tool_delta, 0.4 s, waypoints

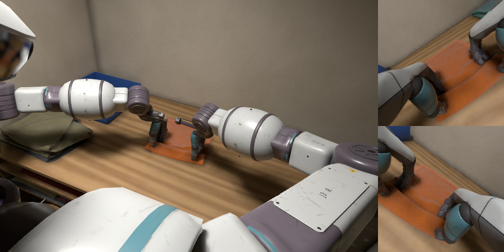R 82 654 712, -10 98 -15, 23 17 96, 35, tips 21 31 153, 30 85 155, 6 86 155. L -89 653 775, -2 98 -17, -40 -17 -90, 34, tips 21 -31 153, 30 -85 155, 6 -85 155. Base. Camera 683, 5 58 81, 100 -9 0

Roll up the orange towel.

R500502500497499499499t500499500i500501499m500499500 L501499499503500501500t500500500i500499500m499500500 B500500500
